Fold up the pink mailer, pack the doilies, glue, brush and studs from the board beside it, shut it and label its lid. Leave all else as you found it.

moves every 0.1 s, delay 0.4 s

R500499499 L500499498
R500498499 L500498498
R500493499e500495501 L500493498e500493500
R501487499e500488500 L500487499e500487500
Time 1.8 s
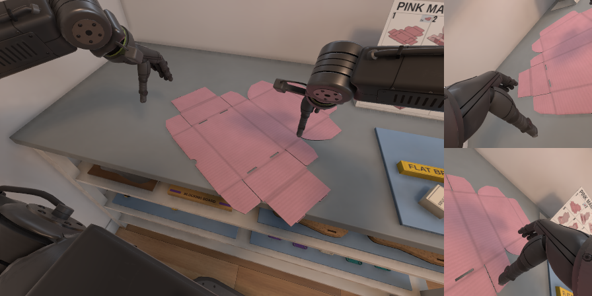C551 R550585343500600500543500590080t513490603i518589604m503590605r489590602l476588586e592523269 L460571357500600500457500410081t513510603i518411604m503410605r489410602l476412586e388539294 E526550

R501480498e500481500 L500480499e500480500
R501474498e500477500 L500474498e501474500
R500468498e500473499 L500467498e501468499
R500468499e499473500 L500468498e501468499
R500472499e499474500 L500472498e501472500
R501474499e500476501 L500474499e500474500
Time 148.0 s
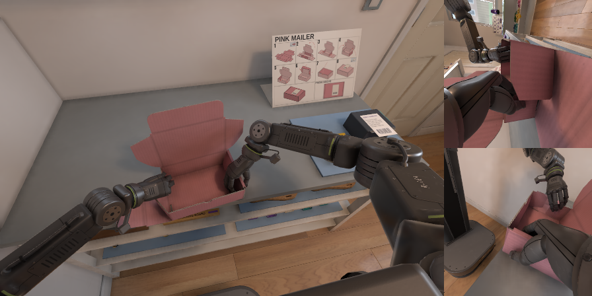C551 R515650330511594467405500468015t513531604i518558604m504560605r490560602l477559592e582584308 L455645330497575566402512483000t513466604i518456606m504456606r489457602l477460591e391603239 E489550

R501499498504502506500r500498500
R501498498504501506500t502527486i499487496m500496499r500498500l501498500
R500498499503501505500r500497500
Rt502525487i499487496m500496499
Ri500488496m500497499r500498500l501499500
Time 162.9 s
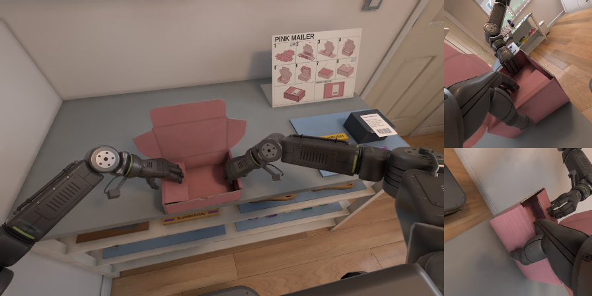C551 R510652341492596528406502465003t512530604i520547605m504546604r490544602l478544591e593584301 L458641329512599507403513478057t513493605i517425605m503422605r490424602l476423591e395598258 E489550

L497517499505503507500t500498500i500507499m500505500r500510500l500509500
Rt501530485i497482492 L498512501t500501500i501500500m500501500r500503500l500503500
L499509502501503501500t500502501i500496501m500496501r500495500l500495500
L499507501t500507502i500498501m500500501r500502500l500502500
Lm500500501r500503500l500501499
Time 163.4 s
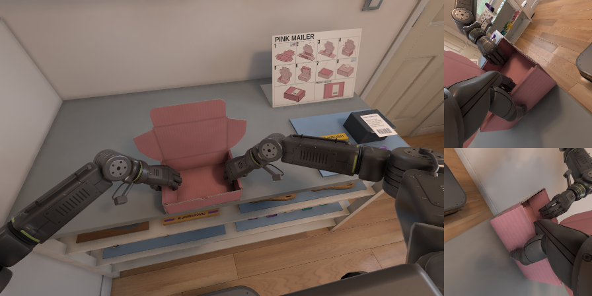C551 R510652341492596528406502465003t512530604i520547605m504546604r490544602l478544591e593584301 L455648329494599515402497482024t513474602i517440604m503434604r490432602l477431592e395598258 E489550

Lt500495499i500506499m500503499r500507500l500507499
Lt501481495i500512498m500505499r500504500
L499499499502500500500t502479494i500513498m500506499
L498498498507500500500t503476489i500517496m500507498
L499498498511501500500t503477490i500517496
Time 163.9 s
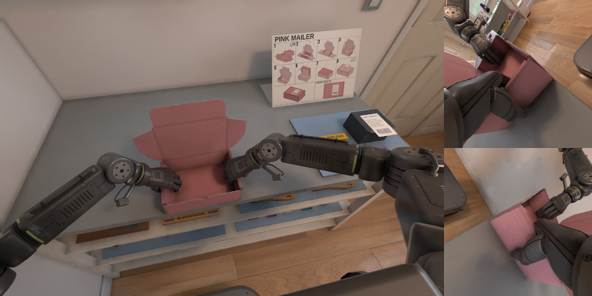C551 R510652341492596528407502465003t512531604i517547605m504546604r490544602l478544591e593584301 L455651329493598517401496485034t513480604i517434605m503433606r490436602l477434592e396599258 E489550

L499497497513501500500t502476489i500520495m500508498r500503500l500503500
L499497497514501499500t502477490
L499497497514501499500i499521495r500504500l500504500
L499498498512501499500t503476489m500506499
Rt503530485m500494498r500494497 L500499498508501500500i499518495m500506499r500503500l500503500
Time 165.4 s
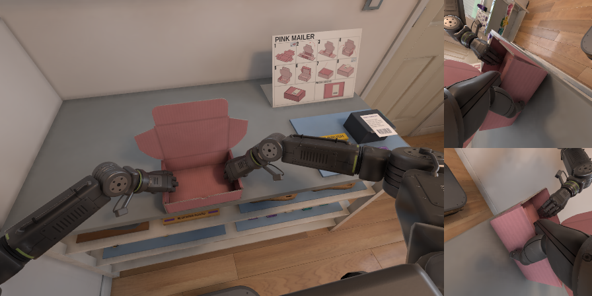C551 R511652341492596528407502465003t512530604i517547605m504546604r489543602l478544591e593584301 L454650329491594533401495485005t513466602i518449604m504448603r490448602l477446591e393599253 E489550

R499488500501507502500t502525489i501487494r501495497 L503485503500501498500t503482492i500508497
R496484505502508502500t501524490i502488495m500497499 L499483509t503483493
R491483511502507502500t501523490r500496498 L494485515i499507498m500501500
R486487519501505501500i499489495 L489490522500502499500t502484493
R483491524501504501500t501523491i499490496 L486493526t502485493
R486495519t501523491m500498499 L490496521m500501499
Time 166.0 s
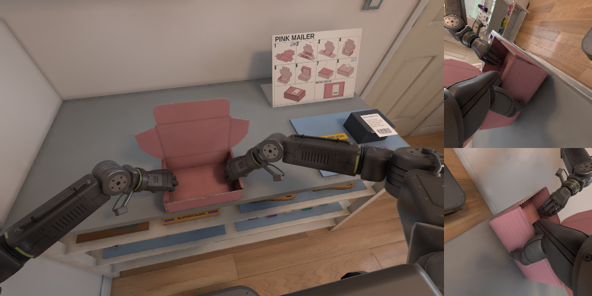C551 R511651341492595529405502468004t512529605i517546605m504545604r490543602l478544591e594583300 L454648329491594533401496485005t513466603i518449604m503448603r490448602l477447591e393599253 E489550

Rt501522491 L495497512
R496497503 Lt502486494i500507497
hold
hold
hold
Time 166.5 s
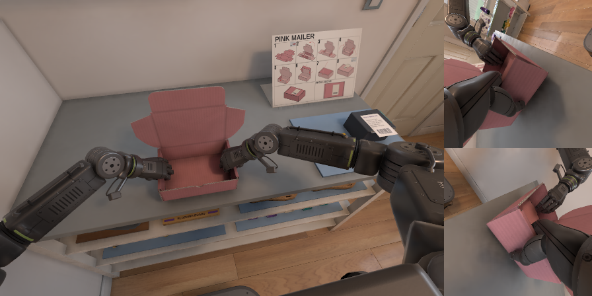C551 R506646348494595531403501475004t512528605i519545605m503545604r489544602l478544591e590582303 L450644338493594533401497487005t513466603i517448605m503448604r490448602l477447591e394596258 E489550

B500498501
Li500506498 B500491504
B499481507
B499471511
Lt503487494 B499462515
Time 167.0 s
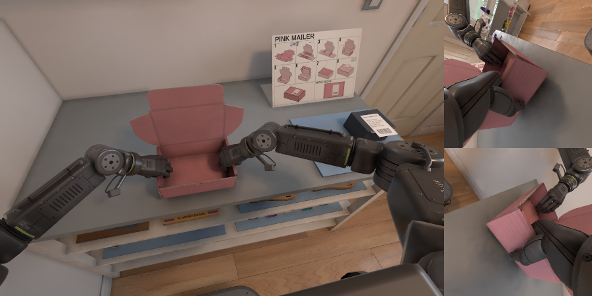C551 R506646349493595531403501475004t512528605i519545605m503546604r489544602l478544591e589582304 L449644339493594534401497487005t513466603i517448604m503448603r490448602l477447591e394596258 E489550

R501499499t502522491i498491496 B499453519
B499446522
Rl500501500 Lt502485494i500508498m500502499r500502500l500502500 B499441524
Ri500492496 B499437525
B499433527
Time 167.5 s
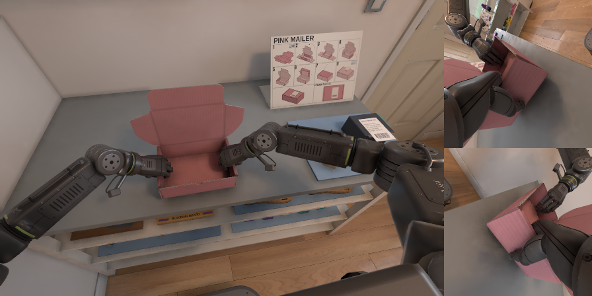C551 R507646349494595531403502475004t512528605i519545605m503546604r489544602l478544591e591582304 L450644339493594534401498487005t513466603i518448604m503448603r490448602l477447591e395596259 E489550

Lr500502499 B499432527
B499433527
Lr500502499 B499435526
B499438525
B499443523
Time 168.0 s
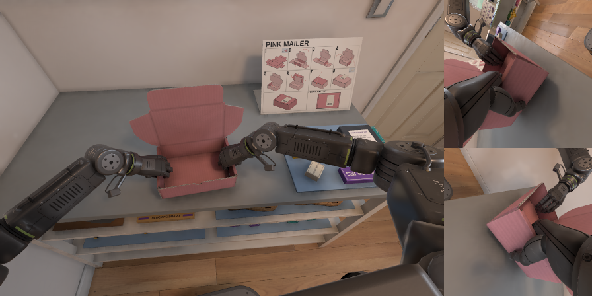C551 R506646349494595531403502475004t512528605i518546604m503546604r489544602l478545591e590583304 L449644339493594534401498487005t513466603i518449605m503448603r490449602l476449591e395596258 E489550

B499450520
B499457517
B499466514
B499475510
B500485506
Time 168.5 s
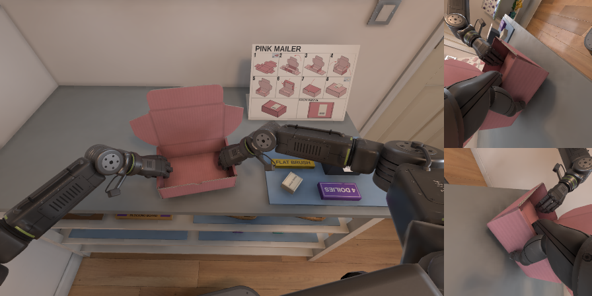C551 R506646349493595531403501475004t512529605i518546604m503546604r489544602l478545591e590583305 L449644339493594533401497487005t513466603i518449605m503448603r490450602l476449591e396596258 E489550

R496498498500500500500
hold
hold
hold
hold
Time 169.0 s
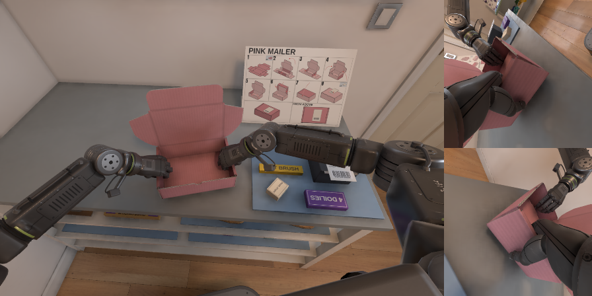C551 R505646349493595531403501475004t512529605i518546604m503546604r489544602l478545591e588583304 L448644338493594533401497487005t513466603i518449605m503448603r490450602l476449591e393596258 E489550

R500503498 L503503499
R499508498t503520492i499493498r501495497l499501500 L502508499t502487495i499506498m500501500
R498511498t503519493i499494498 L501512499t501489496i499505498r500501500
R498512499t502518494i499494498m500499499 L501513499t501490496
R499513499t502517494i500495498r501496498 L502513499i499504499
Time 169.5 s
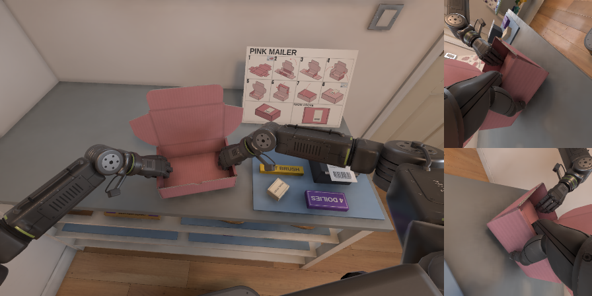C551 R506646349494595531403502475004t512529605i518546604m503546604r489544602l478545591e589582304 L449644339493594534401497487005t513466603i518449605m503448603r490450602l476449591e394596258 E489550

R499512499 L502512499501500500500
R499508498t502516494 L502509499506500501500i500503499
Rt502516495 L502504498511500502500m501500500
L502502497515500503500
R499503499 L502500497517500503500t501490496
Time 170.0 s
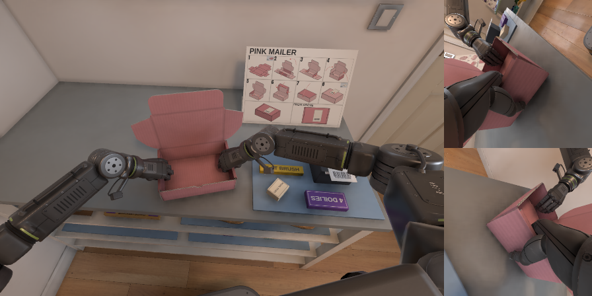C551 R506651349494595531403502475005t512528605i517546605m503546604r489544602l477546591e588585303 L449649338493594533401497487006t513467603i517449605m503448603r490450602l476449591e396598258 E489550

L502500498518500503500m499499501
Rt502512496i500497499m500499500r501497499 L502500498518500503500
R499502499t501504499i500499500m500499500r500499500 L502505498513501502500r500502499
R499501499t500499500i500501500m500501500r500501500 L502510497
Rt500499500i500502500m500502500r500501500l500502500 L501515497504501501500r500501500
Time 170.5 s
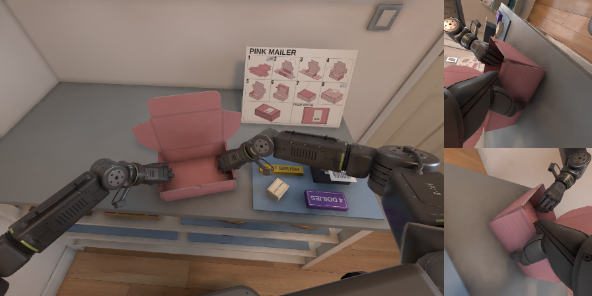C551 R506652349493595531403501475005t512528605i518546605m503546604r489544602l477546591e588585304 L449651339490588547401496486006t513467603i517449605m504448603r490450602l476449591e394600254 E489550

R500500499t500499500i500503500m500503500r500502500l500503500 L501518497i500503499
R500499500t500498500i500504500m500503500r500503500l500504500 L500518498
Rt500495499i500508500m500506500r500507500l500506500
Ri500510501m500507501r500510500l500509500
Rt501497500i500511501m500506501l500508501 Lt501488496
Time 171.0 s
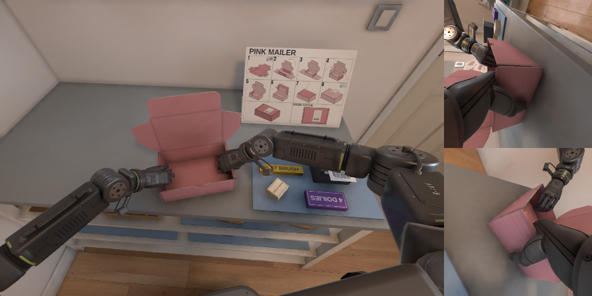C551 R505652349493595531403501475008t512526605i518546604m503547604r489545602l477546591e587586304 L449650339488580558401496485007t515469604i517450604m503447604r490452601l476449591e394601250 E489550

Rt501500500i500509501r500505500
Ri500507501m500502500
R500492498501500500500r500501500l500501500 L499514499t501494498i500501500
R502478492504500501500m500501500 L500511499t500499500i500500501
R504462488505501501500i500501501 L500508499t500501500i500499500m500499500r500499500l500499500
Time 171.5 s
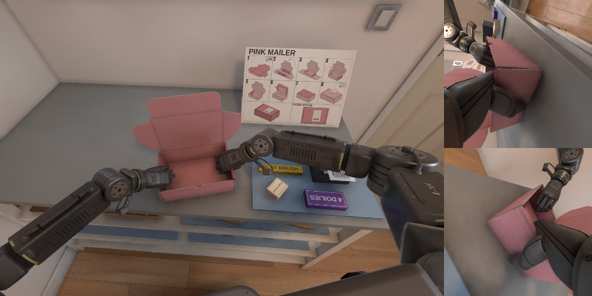C551 R505652350493595531403501475022t512521604i517556605m503555605r489556602l477557592e587586305 L449651340488581557401496485007t513469604i517451604m503447604r490452602l476449591e394602251 E489550

R505450485i500499500 L501504499t501501500i500498500m500498500r500498500l500498500
R507448484501503501500t500493500i500503500m500507500r500507500l500507500 L502500499505502500500t501501499i500497499m500497500r500497500l500497500
R510453484499506501500t500487500i500508499m500513500r500513500l500512500 L502498498t500501499i500496500m500497500r500496500l500496500
R515465486497511503500t500483500i500513499m500515500r500513501l500516499 L502491495i500499500m500499500
R520480487497516504500t500482500i500516500m500517500r500517500l500516497 L502481490m500501500
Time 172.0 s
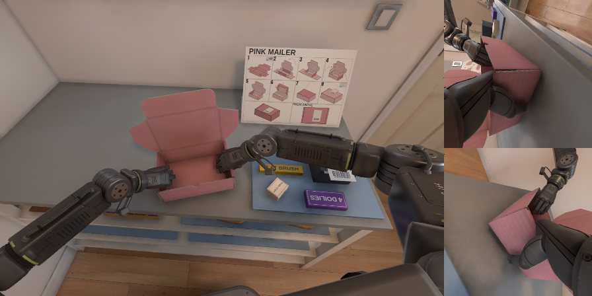C551 R506644347492593535403501476024t513522604i517562606m503557605r489557602l477559592e593581302 L450651339488581557401495485011t512472604i517451604m503447604r490451602l476448591e394602250 E489550

R524492488497520506500 L503470486m500501500
R527498488498522506500i500506500 L503463484
R528501489498523507500 L502459485
R527501489498523507500r500501500 L502456487499500500500
R527502490498523507500 L499460489497500499500t500504501i500496501m500497501r500495500l500496500
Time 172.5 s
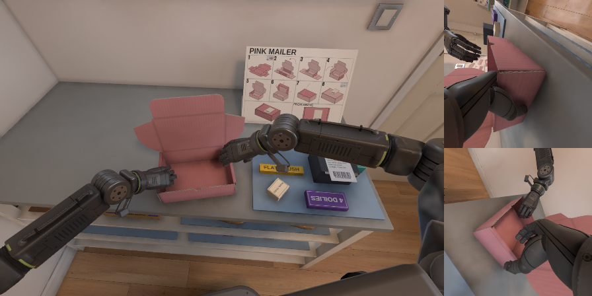C551 R511629341494594535401498487055t513506605i517574605m503573605r489572603l476576591e602575297 L451649337488579560401496487016t513474604i517448604m503445604r490447602l476444591e393601248 E489550

R527501490498523507500 L495469492493499497500t500505501i500495501r500494500
R527501489499523506500 L491481494489498495500t500505501i500495501l500496500
R527501489498523506500 L488491496486496493500m500498500
R527501489498523506500 L485496497484496492500i500498500
R527502490498524507500 L484499498483496492500
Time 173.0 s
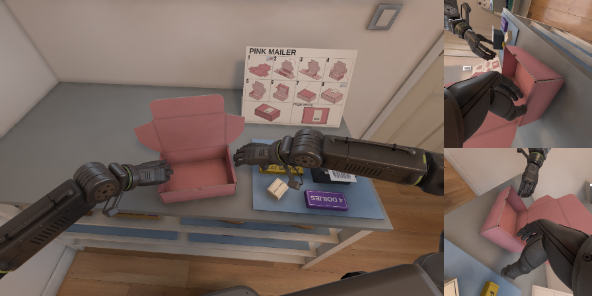C551 R523629337496594533403489519069t513498604i517580605m503580605r489580602l476581589e612573286 L452632332489579560401496487016t512475604i517448604m503445604r490446602l476443591e388596246 E489550

R527502490499524507500 L484499498483496492500
R528501490499524507500 L485500498483496492500
R527501489499523507500 L485500497483496492500
R527501489498523507500 L484500497483496492500
R527501490498523506500 L484500497483495492500
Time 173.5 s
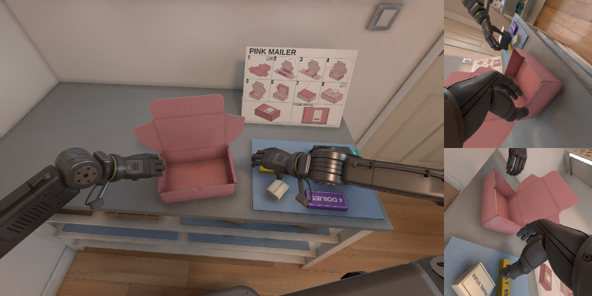C551 R534629333498595532416481551069t513498604i517580605m503580605r489580602l476581589e618570276 L447628330494590543402502482025t512479605i517442605m503441605r490441602l476439591e385591248 E489550

R527501490498524506500 L484500498483495492500
R527501490498524506500 L484500498483496493500
R527501489499524507500 L484500498483496493500
R528501489499523507500 L484501498483496493500
R528501489498523506500 L484501497483496492500e500493509
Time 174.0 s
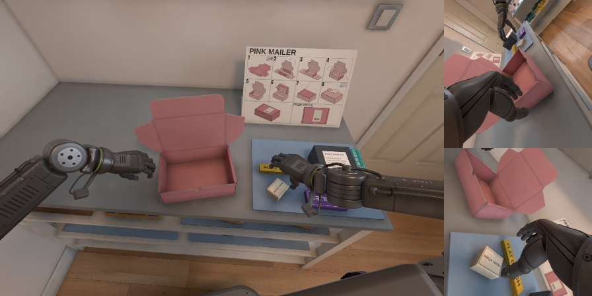C551 R547630329499595530442475578069t513498604i517580605m503580605r489580602l476581589e623562268 L440628328504598517404509474025t512479605i517442605m503441605r490441602l476439591e385590250 E489550

R528501490498523506500 L484501497484496492500e498489510
R527501490498524506500 L484502497484496492500e498487511
R527501490498524506500 L483502498483495493500e499488512
R527501489498524506500 L484501498483495493500e500489513
R523501491499519505500 L486500498486496494500e501491511
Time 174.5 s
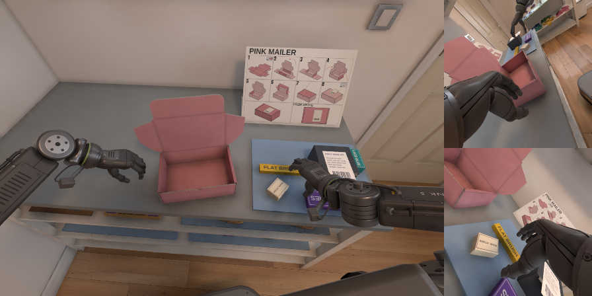C551 R558631325500596527474474593069t513498604i517580605m503580605r489580602l476581589e624555265 L434629327515599493407512466025t512479605i517442605m503441605r490441602l476439591e385588254 E489550

R514501494499512503500
R507500497
L499500499
hold
L500500499500500500500
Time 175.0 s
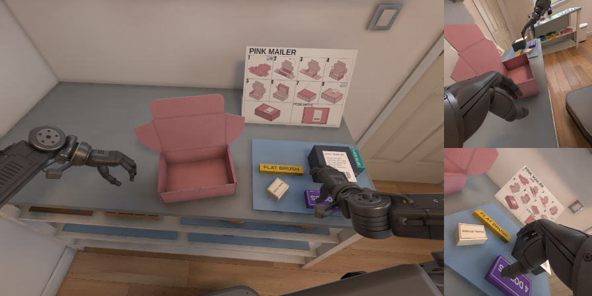C551 R569631321500597525507475597069t513498604i517580605m503580605r489580602l476581589e625551263 L428629326526593473410513458025t512479605i517442605m503441605r490441602l476439591e385583258 E489550

R500503499
R499517499495500501500
R499533499491500501500
R500540500490500501500
R500538500492500501500
R500532499
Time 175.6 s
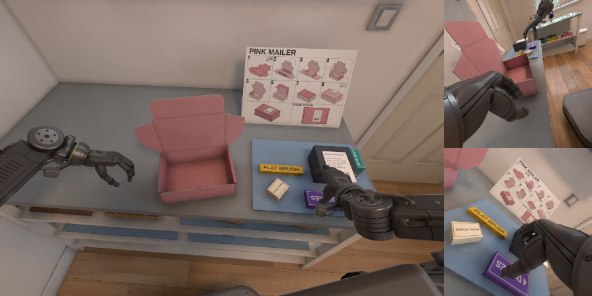C551 R570632321500597524510476597069t513498604i517580605m503580605r489580602l476581589e625552264 L427630326527592471411513457025t512479605i517442605m503441605r490441602l476439591e385583258 E489550

R500527498498500500500
R500518498
hold
hold
Rt500503500i500497500m500497500r500498500l500491502
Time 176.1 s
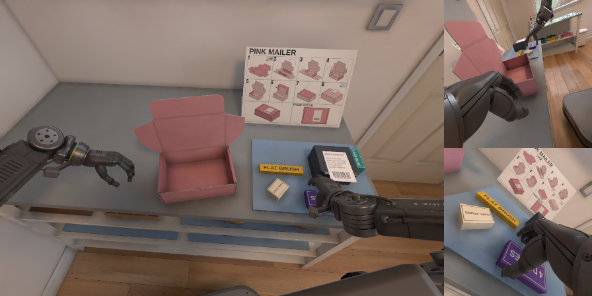C551 R570647321498599514510487599069t513498604i517580605m503580605r489580602l476581589e624563265 L427630325527592471411513457025t512479605i517442605m503441605r490441602l476439591e385583258 E489550

Rt500505500i500495500m500495500r500496500l500488502
Rt500505500i500495500m500495500r500496500
Rt500506500i500495500m500495500r500496500l500493501
Rt500506500i500495500m500495500r500495500l500493500
Rt500502500i500495500m500495500l500494500
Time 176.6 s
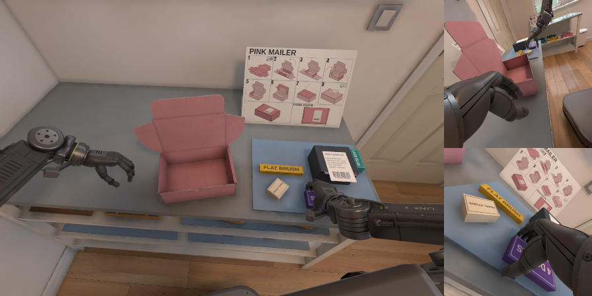C551 R570650321499599513510487599068t513499604i517579605m503579605r489580602l477579590e623565266 L428630326527592471411513457025t512479605i517442605m503441605r490441602l476439591e385583258 E489550

Ri500495500m500495500r500495500l500495500
Ri500495500m500495500r500495500l501500500
Ri500495500m500495500r500495500
Ri500495500m500495500r500495500
Ri500495500m500501500r500495500
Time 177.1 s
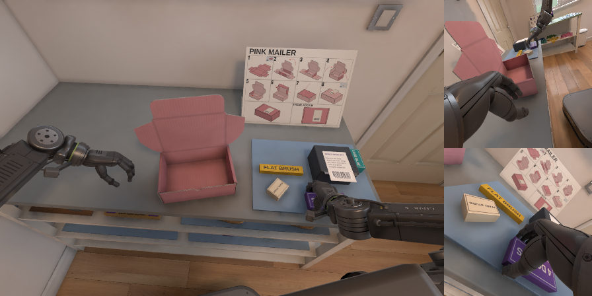C551 R570650321499599513510487599057t513501604i517571605m503571605r489573602l476564591e623565266 L428630326527592471411513457025t512479605i517442605m503441605r490441602l476439591e385583258 E489550

Rt500509501i500498500m500499500l500499500
Rt500518500i500495499m500497499r500499500
Rt501527498i500490498m500494499r500497499
R499498500t501528498l500499500
R498487500502500500500t501528497i500489498m500494499l500498500
R493475499505500500500
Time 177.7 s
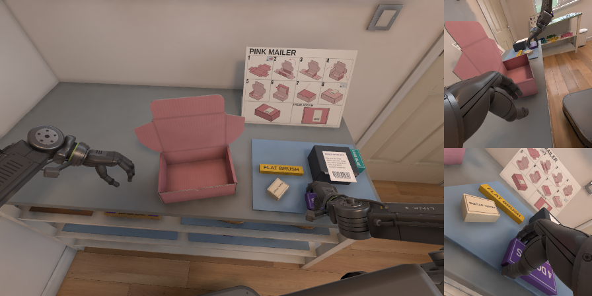C551 R570650321499599513510487599053t513500604i517565605m503567605r489566603l477564591e623565266 L428630326527592471411513457025t512479605i517442605m503441605r490441602l476439591e385583258 E489550

R482469499508500499500t501526497r501497500
R468470501511500499500
R455475507512499499500l500499500e489535512
R447478514513498499500
R446481525511495499500
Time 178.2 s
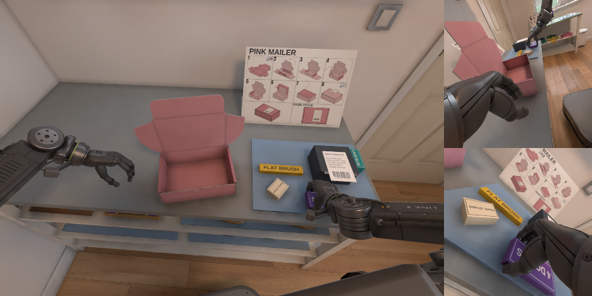C551 R569647320499599514510486598049t513503604i518565605m503566605r489567602l477562591e623563265 L427630326527592471411513457025t512479605i517442605m503441605r490441602l476439591e385583258 E489550

R447482533510493500500
R449482538508492500500
R450483539507492500500
R448484536506492500500t499525497e466531531
R446486531505493501500e462529532
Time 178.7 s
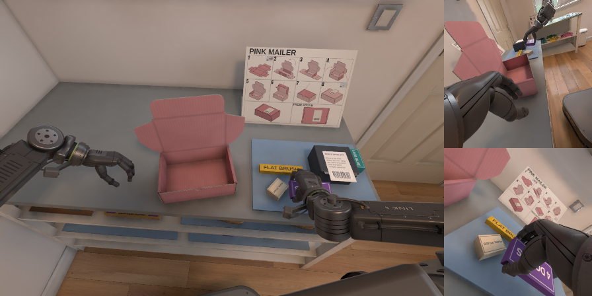C551 R552637325500595530508470595049t514504604i518565605m503566605r490567602l477562591e619576270 L427629326527592471411513457025t512479605i517442605m503441605r490441602l476439591e385583258 E489550

R443489524504493501500e457528531
R440492517e452529530
R436494509501495500500e445534523
R432496503501496500500e432553501
R432498500500497500500e421563481
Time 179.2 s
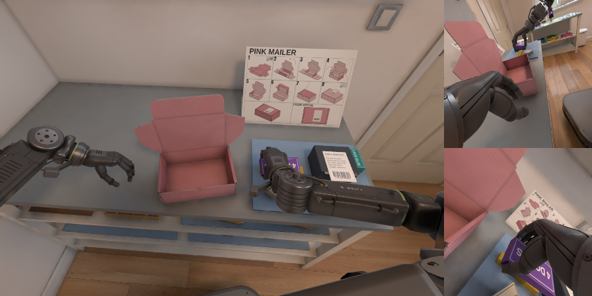C551 R528630342496592539497461592049t514504604i518565605m503566605r490567602l477562591e602593284 L428629325527592471411513457025t512479605i517442605m503441605r490441602l476439591e385583258 E489550

R433500498t498525497e415559472
R434500497499499500500e417543476
R433500497499498500500e422526485
R433500497e428512494
R432500497500498500500
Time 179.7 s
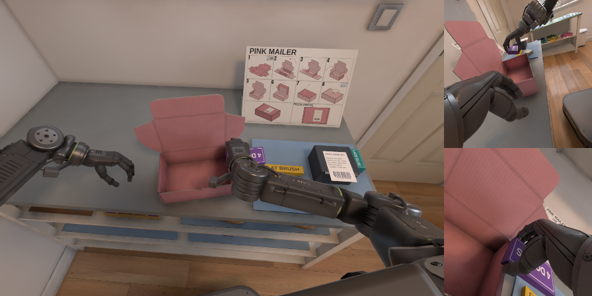C551 R504628346493592540491460591049t514504604i518565605m503566605r490567602l477562591e582608287 L428629325527592471411513457025t512479605i517442605m503441605r490441602l476439591e385583257 E489550

R432500497500498500500
R435499497500498500500e444488510
R454499498500498501500e463488510
hold
R493500499
